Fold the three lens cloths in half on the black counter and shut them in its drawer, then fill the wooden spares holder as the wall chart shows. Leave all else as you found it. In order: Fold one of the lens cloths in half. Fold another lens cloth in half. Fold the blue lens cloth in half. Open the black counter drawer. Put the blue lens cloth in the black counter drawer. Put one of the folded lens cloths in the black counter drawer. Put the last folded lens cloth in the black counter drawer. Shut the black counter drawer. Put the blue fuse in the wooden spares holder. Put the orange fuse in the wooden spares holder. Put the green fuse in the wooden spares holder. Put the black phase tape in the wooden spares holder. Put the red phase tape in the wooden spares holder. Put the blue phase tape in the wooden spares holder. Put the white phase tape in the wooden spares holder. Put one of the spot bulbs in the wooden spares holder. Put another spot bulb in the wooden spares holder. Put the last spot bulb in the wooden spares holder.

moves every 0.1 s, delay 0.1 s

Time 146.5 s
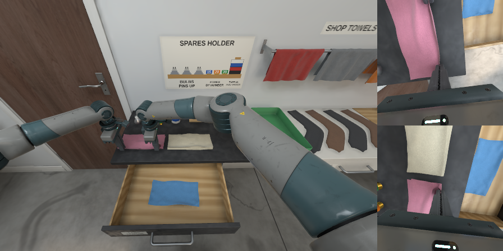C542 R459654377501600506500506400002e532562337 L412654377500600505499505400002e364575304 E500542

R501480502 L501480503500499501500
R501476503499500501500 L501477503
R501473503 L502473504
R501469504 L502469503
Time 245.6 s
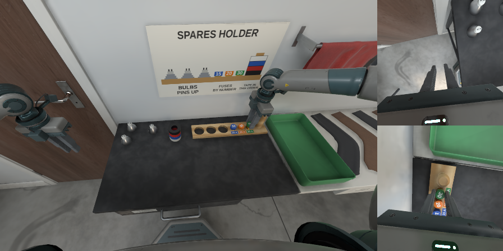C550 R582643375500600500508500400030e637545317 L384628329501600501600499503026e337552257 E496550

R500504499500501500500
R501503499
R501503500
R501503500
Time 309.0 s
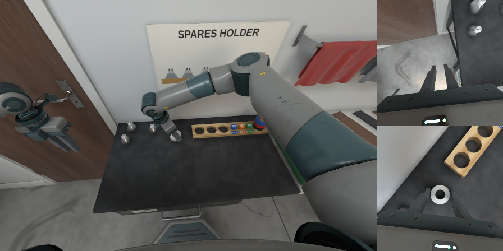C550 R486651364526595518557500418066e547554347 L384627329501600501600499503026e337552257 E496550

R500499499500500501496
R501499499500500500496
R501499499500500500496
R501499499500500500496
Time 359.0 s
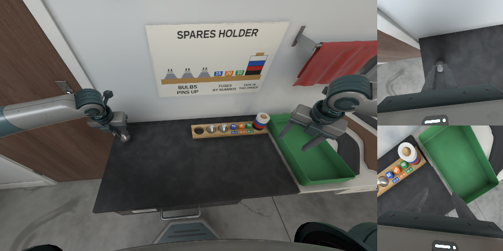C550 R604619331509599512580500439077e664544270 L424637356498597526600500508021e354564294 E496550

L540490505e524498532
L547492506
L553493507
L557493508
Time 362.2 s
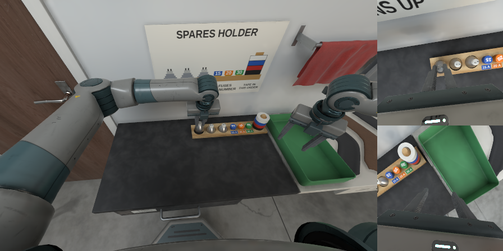C550 R604619331509599512580500439077e663544270 L515635370498597526600500508021e433568338 E496550

hold
L499502499
L499504499
L499507499
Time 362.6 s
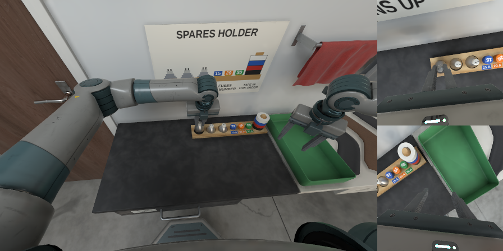C550 R604619331509599512580500439077e663544270 L515635370498597526600500508021e432568338 E496550

L499507499
hold
hold
hold
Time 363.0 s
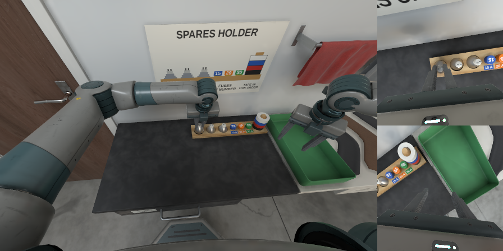C550 R604619331509599512580500439077e663544270 L515638370498597526600500508021e432570338 E496550

hold
L499500499
L499501499
L499503499
L499504499
L499504499
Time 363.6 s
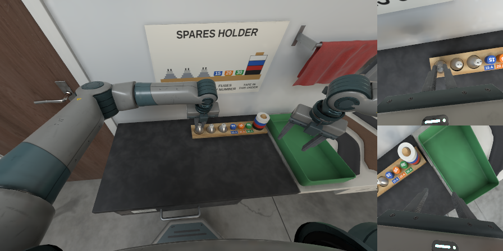C550 R604619331509599512580500439077e663544270 L515639370498597526600500508021e432570338 E496550

L499504499
L499504499
L499505499501500499500
L499505499
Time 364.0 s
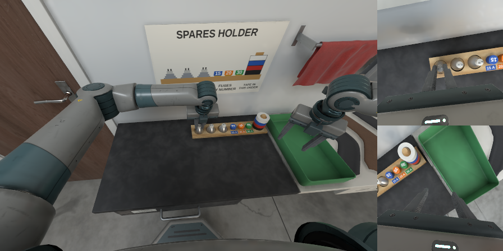C550 R604619331509599512580500439077e663544270 L515640370498597526600500508021e432571338 E496550

L499504499
L499504499
L499504499
L499503499
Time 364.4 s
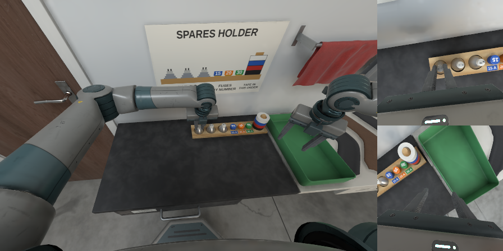C550 R604619331509599512580500439077e663544270 L515642370499596527600499508021e432573337 E496550

L499499499
hold
hold
hold
hold
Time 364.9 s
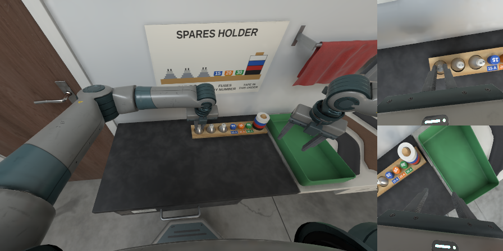C550 R603619331509599511580500439077e663544270 L515642370499596527600499508021e432573337 E496550

hold
L499499499500500500523
hold
hold
hold
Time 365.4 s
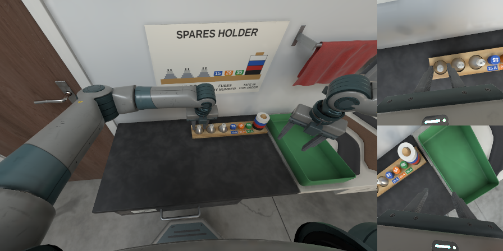C550 R604619331509599512580500439077e663544270 L515642370499596526600499508044e432573337 E496550

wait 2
L500495499
L499491499
L499483498
L498476497499500500500
L497472495
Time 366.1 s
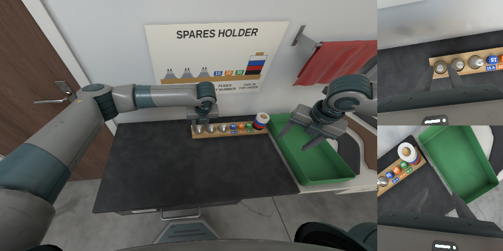C550 R604619331509599512580500439077e663544270 L515640370499596527600499508044e432571338 E496550

L494471492499500501500
L485472487
L474475481
L463479476e465487497
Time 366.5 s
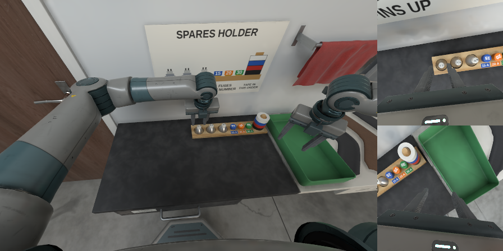C550 R603619331508599511580500439077e663544270 L513630368498597526600500508044e430567338 E496550

L456481472
L451485471
L451488471
L452491473498500500500
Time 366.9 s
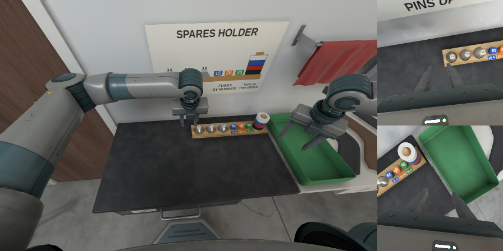C550 R604619331508599512580500439077e663544270 L500624359498597526600500508044e416563337 E496550

L454493475
L455494476497500500500
L456495477496500500500
L456495477496500500500
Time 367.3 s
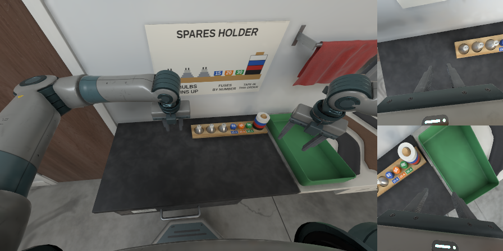C550 R604619331508599512580500439077e664544270 L484621351499597525600499508044e400562332 E496550

L455496477496500500500e458494478
L454496477496500500500
L454496478
L453496478497500500500
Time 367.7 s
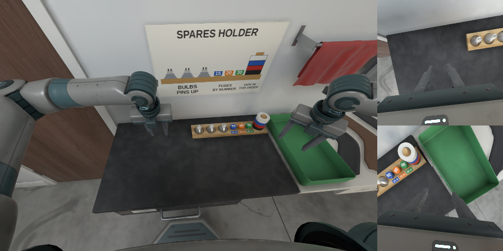C550 R604619331508599512580500439077e664544270 L469620344499598521600499507044e385561324 E496550

L453497479497500500500
L454497481496500501500
L457498482496500501500
L463499484
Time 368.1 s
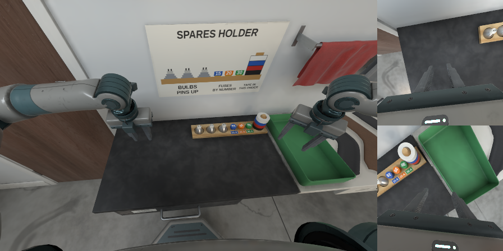C550 R604619331508599512580500439077e664544270 L454619337499598517600500507044e370560313 E496550

L469499487498500500500
L477499491
L484499494
L492500496499500500500
